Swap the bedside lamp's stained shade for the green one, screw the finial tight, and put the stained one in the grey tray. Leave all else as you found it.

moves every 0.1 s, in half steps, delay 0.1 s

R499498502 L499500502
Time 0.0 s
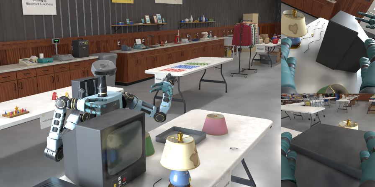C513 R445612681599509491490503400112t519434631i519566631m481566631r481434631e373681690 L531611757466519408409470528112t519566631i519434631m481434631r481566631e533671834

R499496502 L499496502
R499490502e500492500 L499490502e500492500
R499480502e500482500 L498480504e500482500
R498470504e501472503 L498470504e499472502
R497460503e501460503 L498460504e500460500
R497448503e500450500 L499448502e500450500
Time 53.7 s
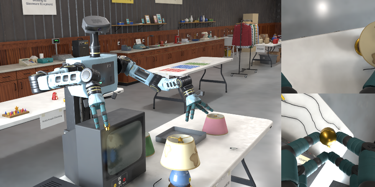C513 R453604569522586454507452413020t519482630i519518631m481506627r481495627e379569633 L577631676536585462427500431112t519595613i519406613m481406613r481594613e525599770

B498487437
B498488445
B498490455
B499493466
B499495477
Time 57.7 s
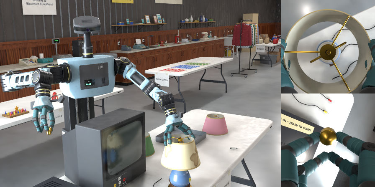C513 R402604562511586450486451414020t519482630i519518631m481506627r481495627e341569642 L547647636526585454413500450112t519571628i519428627m481425626r481574626e515603737

L501418503
L502382505e514462489
L500352504e514450482
L502340510
L511354525500498500500
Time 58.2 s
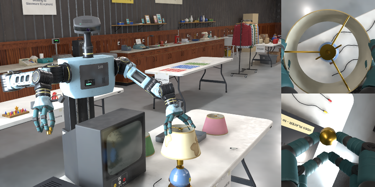C513 R402604562511586450486451414020t519482630i519518631m481506627r481495627e341568642 L547634636526585454413500450112t519571628i519428627m481425626r481574626e518598736

L522378545500494500500
L542420579500486500500
L557456608500478500500i500526507m500531509r500472508
L569490631500472500500e540526588
L577514643500470500500e535534600
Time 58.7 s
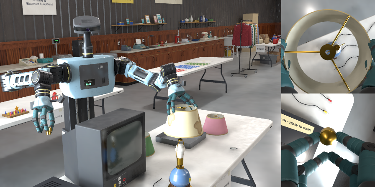C513 R402604562511586450486451414020t519482630i519518631m481506627r481495627e341569642 L552609646530585455416500445112t519571628i519428627m481425626r481574626e525592741

L578534646502468501500e527538608
L578548646502468501500
L575562642502470501500
L572574639502472501500
L571584636502472501500
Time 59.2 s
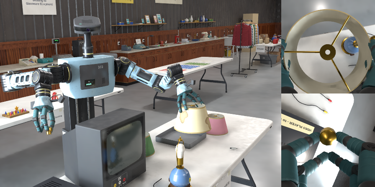C513 R402604562511586450486451414020t519482630i519518631m481506627r481495627e341569642 L568615674538584462430500429112t519571628i519427627m481425626r481574626e530599764

L569590631502472501500
L566594627502472501500e486512597
L565598625500472500500
L565598625500470500500
L565598625501470498500
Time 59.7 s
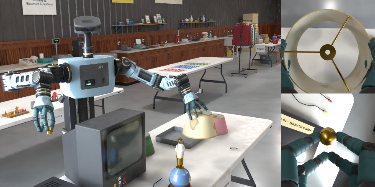C513 R402603562511586450486451414020t519482630i519518631m481506627r481495627e341569642 L582633700544585470445499417112t519571628i519427627m481425626r481574626e529602786

L564598624503470499500
L564598622503472499500
L560594618500472500500
L557584610500474500500
L544568589500480500500
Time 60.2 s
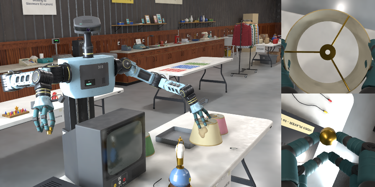C513 R402603562511586450486451414020t519482630i519518631m481506627r481495627e342569642 L596654725549585480463500407112t519571628i519427627m481425626r481574626e526601799

L531548564501486498500
L516528538501492498500
hold
hold
hold
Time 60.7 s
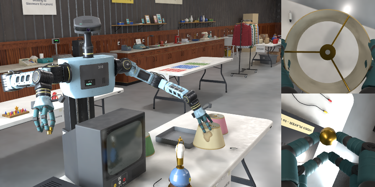C513 R402603562511586450486451414020t519482630i519518631m481506627r481495627e342569642 L603664737551585485472499404112t519571628i519427627m481425626r481574626e524601802

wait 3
L496498498
hold
Lt499483505i501525507m501532509r501472508
hold
hold
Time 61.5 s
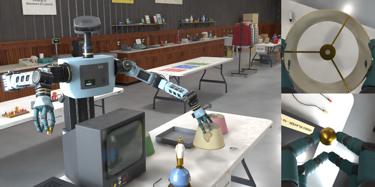C513 R402603562511586450486451414020t519482630i519518631m481506627r481495627e342569642 L602664737551585485472500404112t519571628i519427627m481425626r481574626e524601801

B496500504
B485498517
B470496534
B456494549
B447493558
